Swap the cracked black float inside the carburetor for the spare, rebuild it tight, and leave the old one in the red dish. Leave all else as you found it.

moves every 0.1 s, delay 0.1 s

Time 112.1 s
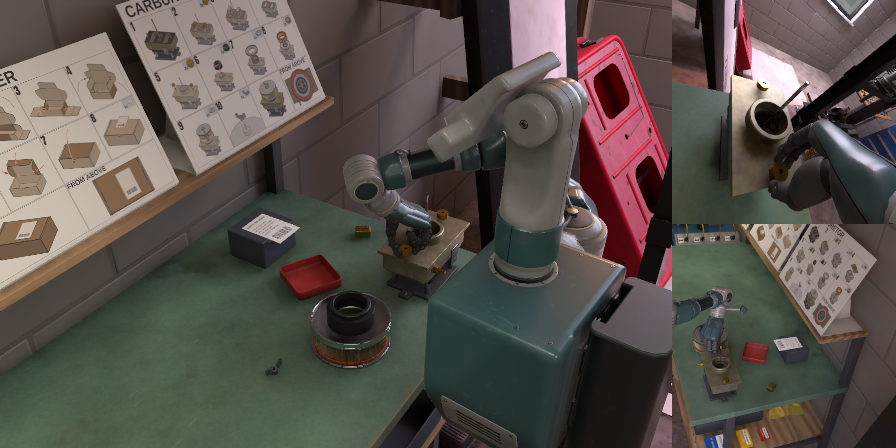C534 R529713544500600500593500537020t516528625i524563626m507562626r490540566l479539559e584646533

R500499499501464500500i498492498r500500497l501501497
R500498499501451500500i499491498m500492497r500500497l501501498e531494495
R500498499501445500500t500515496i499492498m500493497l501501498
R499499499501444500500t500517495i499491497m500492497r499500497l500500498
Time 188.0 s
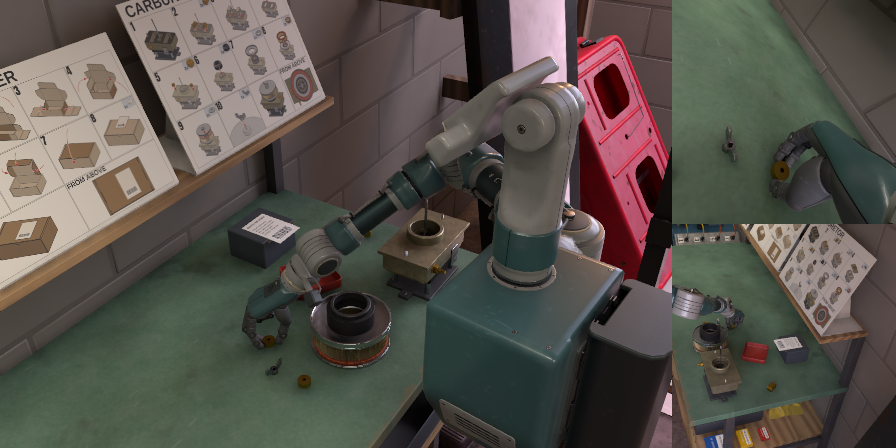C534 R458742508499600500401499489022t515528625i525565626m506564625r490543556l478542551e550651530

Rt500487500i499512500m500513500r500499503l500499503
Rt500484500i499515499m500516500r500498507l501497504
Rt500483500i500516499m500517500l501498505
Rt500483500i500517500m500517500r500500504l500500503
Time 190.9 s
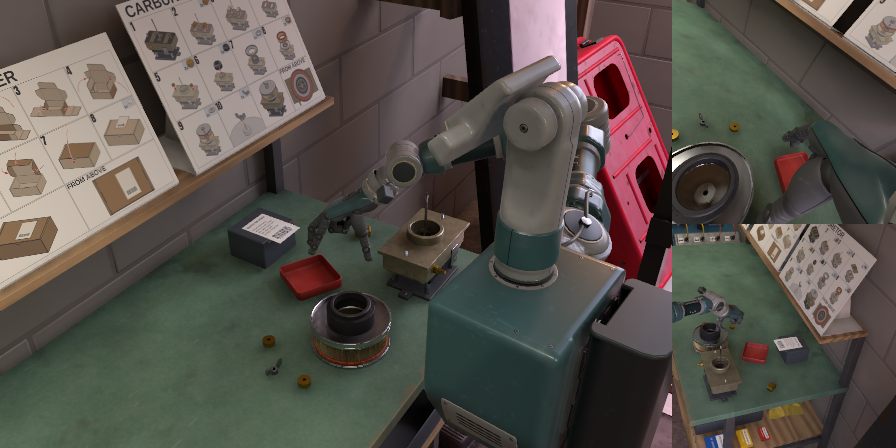C534 R497705533492598483403495522096t515490624i524603625m506603626r490540566l478539559e601639528

R543487527495510501500
R543488526494510501500
R543487525494510501500
R543487526495510500500
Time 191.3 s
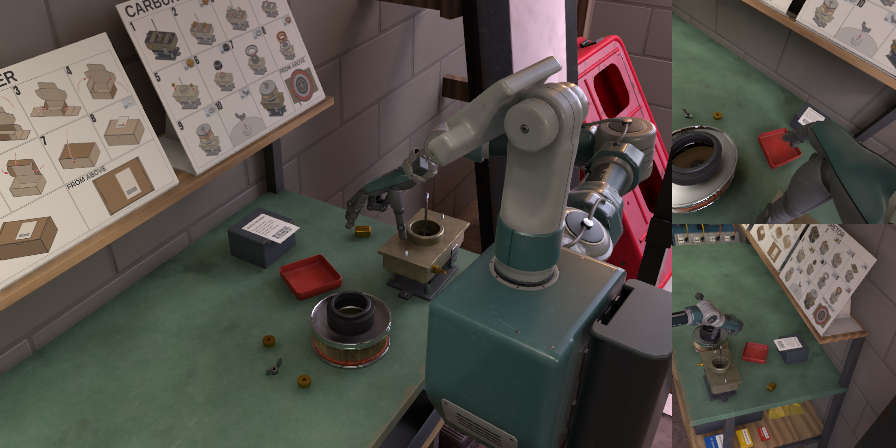C534 R515700544486596476407496537096t515490624i524603625m506603626r490540566l478539559e619645520

R543487526495510500500
R543487526495510501500
R539495523495509501500
R532509519496507501500
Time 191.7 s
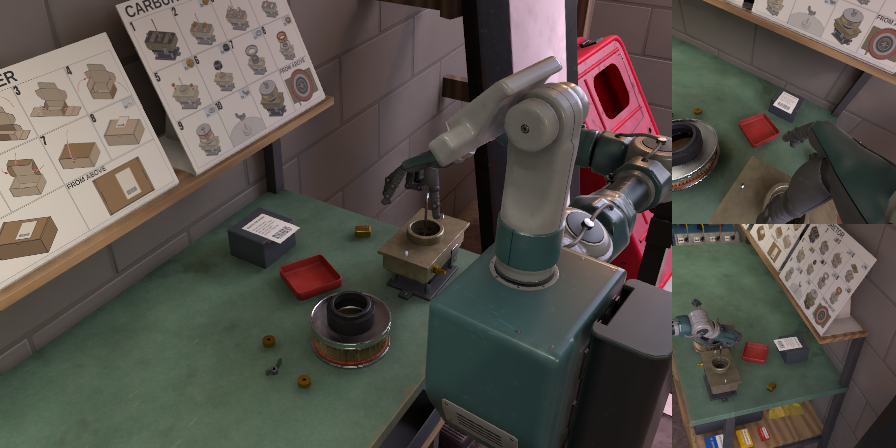C534 R533694556481594472414498551096t515490624i524603625m506603626r490540566l478539559e630650512

R521521512497505500500
R509524505e501503498
R501518500e498504501
R499508499e499502501
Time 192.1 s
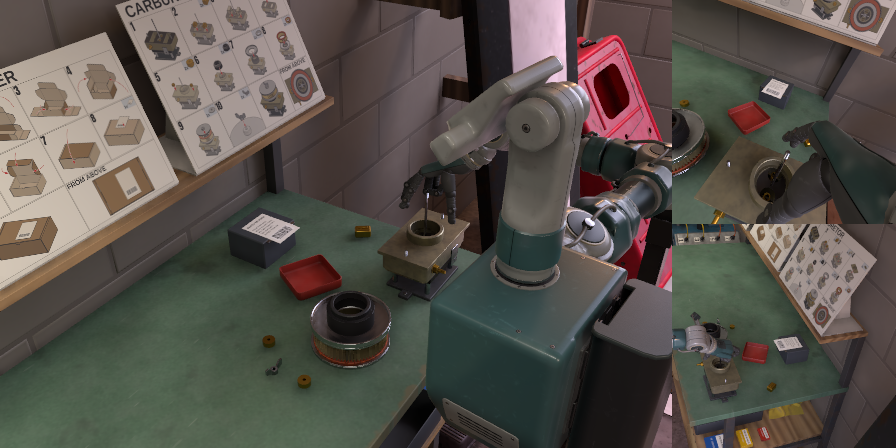C534 R541703561479593469417500556096t515490624i524603625m506603626r490540566l478539559e633652509

hold
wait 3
R500499498
R500499497
hold
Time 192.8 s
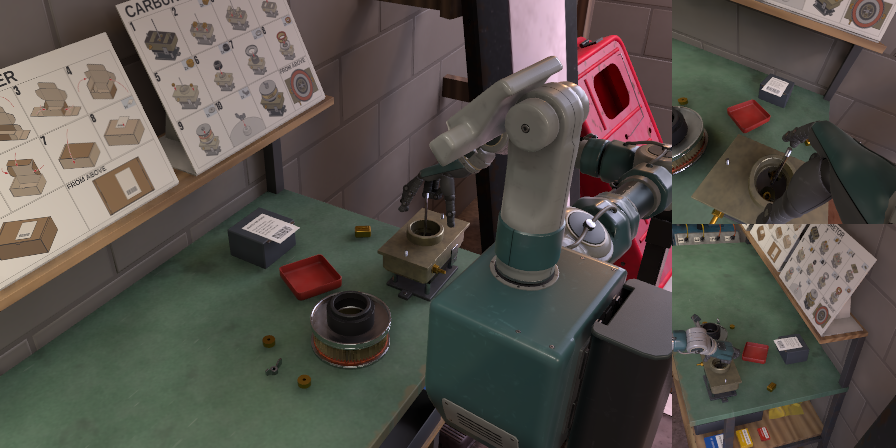C534 R540704561479593469417500556096t515490624i524603625m506603626r490540566l478539559e633653509

hold
hold
R498504498
R497510497
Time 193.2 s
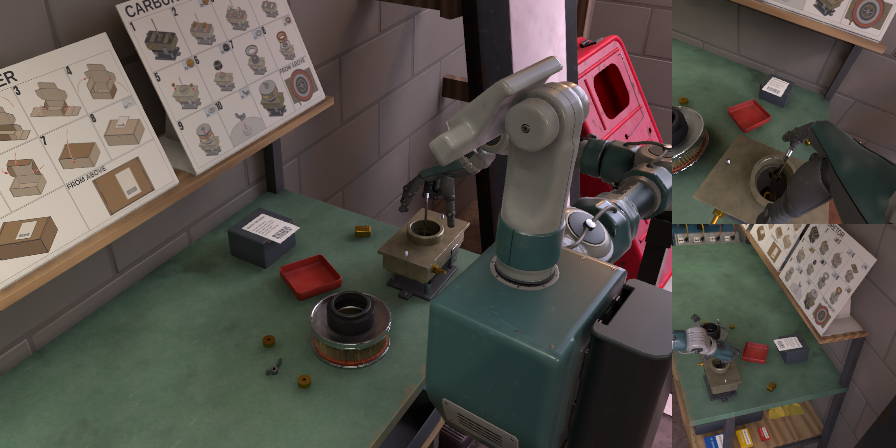C534 R540704561479593469417500556096t515490624i524603625m506603626r490540566l478539559e633653509

R498513497500499500500
R499514498
R500514498
R500512498
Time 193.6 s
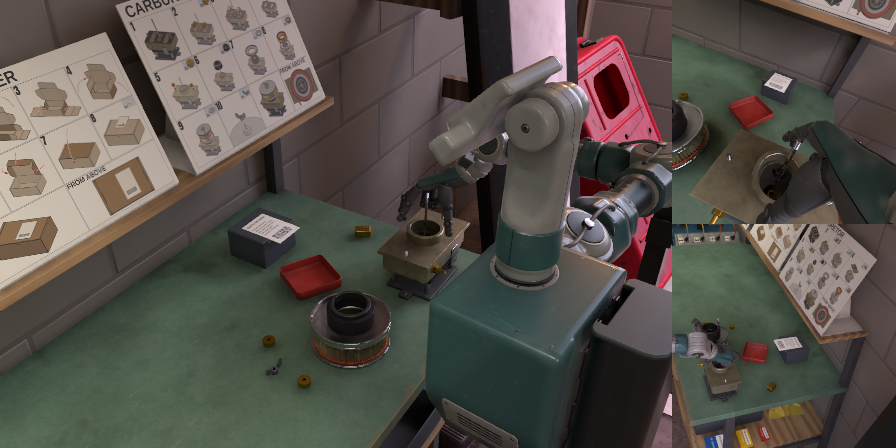C534 R539710560479593469417500555096t515490624i524603625m506603626r490540566l478539559e632652510

R500507498
hold
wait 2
Rt500507501i500496501m500496500
Ri500496501
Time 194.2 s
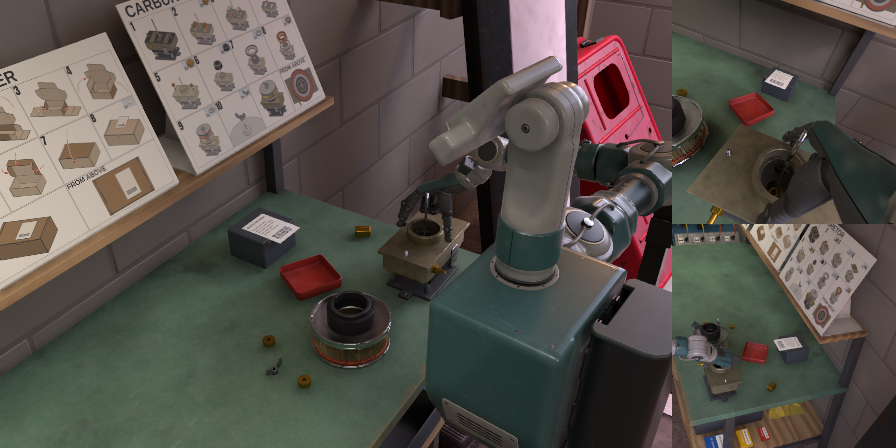C534 R540713560479593469417500555096t515491624i524603625m506603626r490540566l478539559e631652511

Ri500497500m500496500
Rt500503500i500497500m500496500
Rt500503500m500495500
Ri500497500m500495500
